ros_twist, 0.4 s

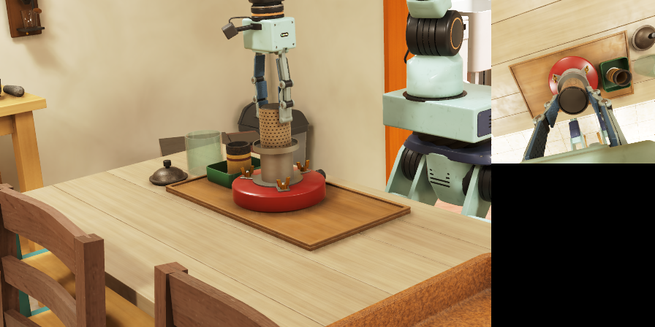R 528 1 196, 0 1 -100, -2 -100 -1, 61. Base. Camera 1494 1187 547, -57 -77 -29, -79 61 -7

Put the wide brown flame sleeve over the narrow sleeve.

twist: {linear: {x: 0.000, y: 0.000, z: -0.002}, angular: {x: 0.00, y: 0.00, z: 0.01}}
gripper: {position: 0.080}
cmd_vel: {linear: {x: 0.000, y: 0.000}, angular: {z: 0.000}}
